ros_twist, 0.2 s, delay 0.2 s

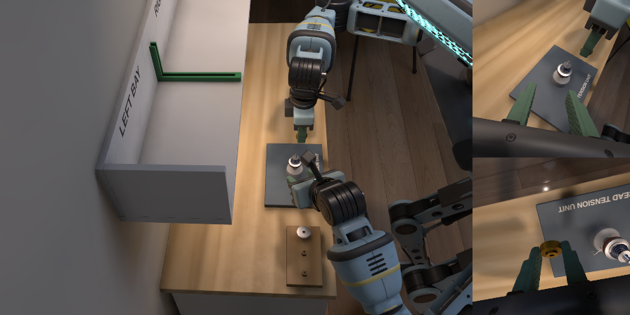R 473 -118 75, 0 -1 -100, 4 100 -1, 28. L 490 61 123, 27 -74 -62, -94 -34 -1, 42. Base. Camera 582 700 1020, 5 -62 -78, -100 -1 -6

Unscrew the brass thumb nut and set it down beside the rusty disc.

right_twist: {linear: {x: -0.001, y: -0.001, z: 0.004}, angular: {x: 0.00, y: -0.05, z: -2.09}}
right_gripper: {position: 0.000}
left_twist: {linear: {x: 0.000, y: 0.000, z: 0.000}, angular: {x: 0.00, y: 0.00, z: 0.00}}
left_gripper: {position: 0.042}
cmd_vel: {linear: {x: 0.000, y: 0.000}, angular: {z: 0.00}}
